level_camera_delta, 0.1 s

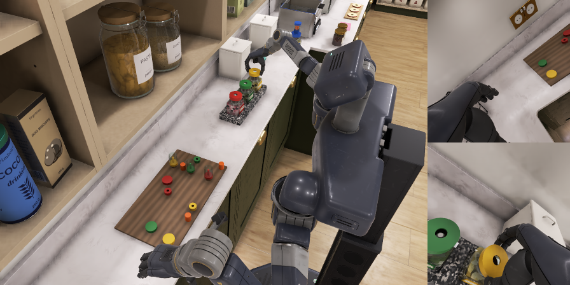R 205 910 1507, 0 100 0, -83 0 56, 53, tips 15 11 124, 24 80 126, 7 79 125, -10 43 56, -22 42 51. L -101 787 387, 0 100 0, 90 0 -44, 96, tips 15 12 123, 21 -106 124, 4 -106 125, -13 -107 122, -28 -104 102. Base. Camera 1047, 0 68 73, 100 0 0

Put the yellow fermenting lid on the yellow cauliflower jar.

R500502501500512500485t500512499i500496500m500493499r500500500l501500500 L500500500500500500500 B500500500
